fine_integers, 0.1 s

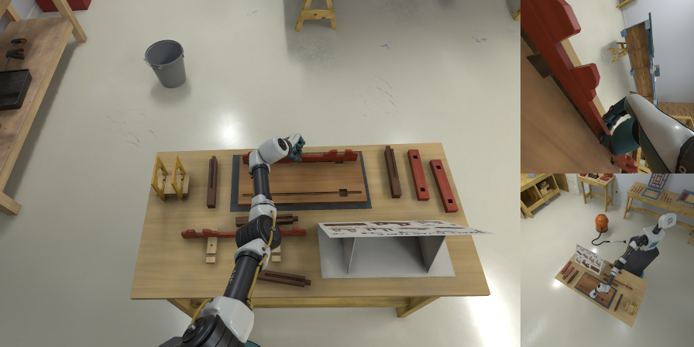R 344 -823 56, -43 -35 -84, 72 -69 -8, 5, tips 16 33 123, 23 53 125, 7 52 125, -10 40 58, -20 38 54. Base. Camera -116 -239 1156, 40 -33 -85, -71 -70 -6
34404,-82283,5609,26302,11578,-8283,502,1565,3261,12342,2287,5315,12499,660,5210,12456,-957,4014,5769,-2047,3795,5387,0,0,0

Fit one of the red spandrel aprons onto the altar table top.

34398,-82381,5422,26303,11550,-8275,0,1723,4875,11821,2133,4437,12125,559,4382,12022,-970,4018,5709,-1981,3789,5422,-7,8,5
